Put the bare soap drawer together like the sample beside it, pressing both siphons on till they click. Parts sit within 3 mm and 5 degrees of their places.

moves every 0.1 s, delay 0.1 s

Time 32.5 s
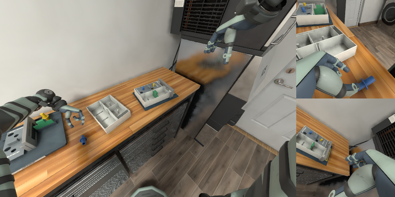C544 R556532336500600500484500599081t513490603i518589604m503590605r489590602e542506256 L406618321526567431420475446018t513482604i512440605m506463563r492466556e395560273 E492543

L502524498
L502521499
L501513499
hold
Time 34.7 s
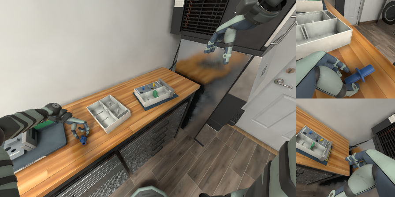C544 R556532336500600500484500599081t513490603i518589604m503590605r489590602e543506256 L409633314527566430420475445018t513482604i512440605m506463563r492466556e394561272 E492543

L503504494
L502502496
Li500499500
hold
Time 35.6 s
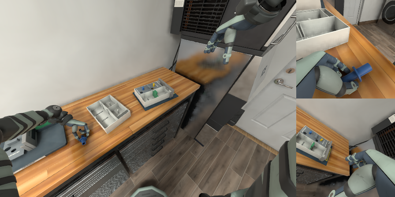C544 R556532336500600500484500599081t513490603i518589604m503590605r489590602e542506256 L410635312527566430420475445011t513477604i513444605m506463563r492466556e394561272 E492543

Li500504500
Lt499496500i500504500
Lt500496500i501504500
Lt500496500i501505500
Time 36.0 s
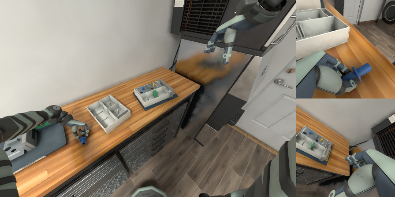C544 R556532336500600500484500599081t513490603i518589604m503590605r489590602e543506256 L410635312527566430420475445006t513474605i513448605m506463563r492466556e394561272 E492543

Lt500497499i500504499m500500499r500500499
Lt501492497i501508497m500500497r500500498
Lt501488496i502512495r500500497
L501494499i502511496m500500497
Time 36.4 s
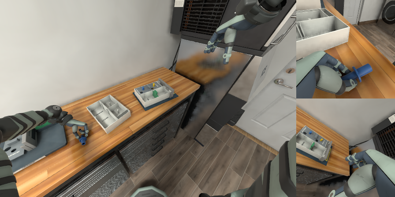C544 R556532336500600500484500599081t513490603i518589604m503590605r489590602e543506256 L410635312527566430420475445004t513473604i513450605m506463560r492466554e394561272 E492543

L502483499t501487496i502511496m500500497r500500498
L502475499r500500498
L502473498m500500497r500500498
L501473498
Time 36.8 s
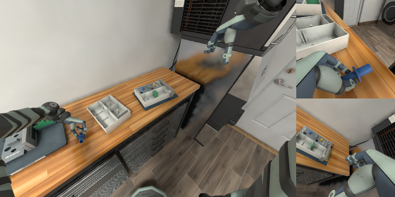C544 R556532336500600500484500599081t513490603i518589604m503590605r489590602e543506256 L410626312527567430420475445004t512473604i514450605m506463557r492466551e394555270 E492543

L501472499t502487496m500500497r500500498
L501473499
L501473499
L502473500m500500498r500499498
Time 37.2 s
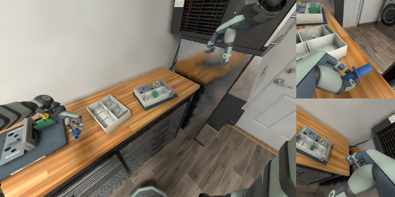C544 R556532336500600500484500599081t513490603i518589604m503590605r489590602e543506256 L410614312527566430420475445004t513473604i514450605m506463555r492466550e394549266 E492543

L505474501501501500500
L506479501505502500500
L505488499511504501500
L504494498515506502500r500499499
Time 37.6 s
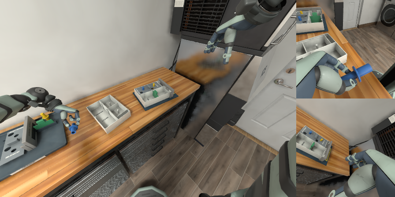C544 R556532336500600500484500599081t513490603i518589604m503590605r489590602e543506256 L411606313524572435419479446004t513473604i514450605m506463553r492465548e395544263 E492543

L504495498517507503500
L504495498517507503500
L504496498517506503500
L504496498518506502500
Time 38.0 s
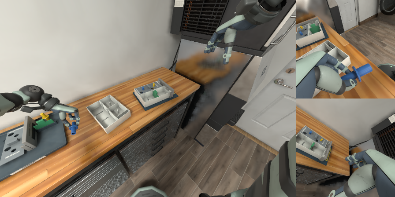C544 R556532336500600500484500599081t513490603i518589604m503590605r489590602e542506257 L412604313515588454414489450004t513473604i514450605m506463553r492464547e399535260 E492543

L504496498518507502500
L504497498517507503500
L504497498517506503500
L504497498518506502500
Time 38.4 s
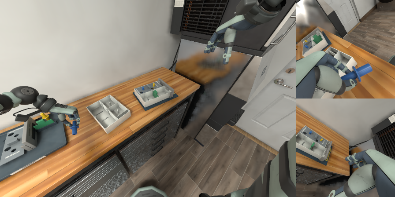C544 R556532336500600500484500599081t513490603i518589604m503590605r489590602e543506257 L413603314508597478410498457004t513473604i514450605m506463553r492464547e404527255 E492543

L504497497518506502500
L504498497517507503500
L504498498517507503500
L504498499517506503500
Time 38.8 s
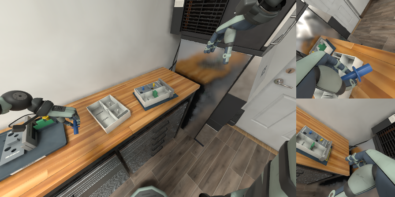C544 R556532336500600500484500599081t513490603i518589604m503590605r489590602e542506257 L414603314503600505406504467004t513473604i514450605m506463553r492464547e409521251 E492543

L504499499517506502500
L504499498517507502500t503487496m500499500
L504499497518507503500
L503500498518506503500
